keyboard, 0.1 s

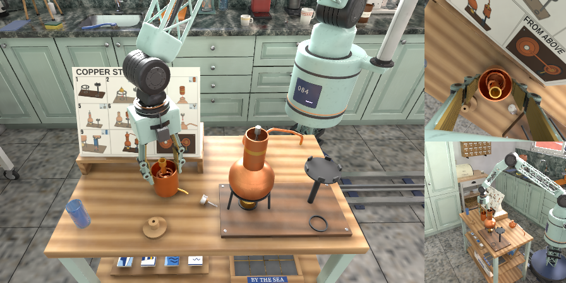R -157 607 567, -1 100 0, 86 0 51, 82. Base. Camera 702, 0 65 76, 100 0 0

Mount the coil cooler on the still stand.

> d3 r20 w1 e2 x9
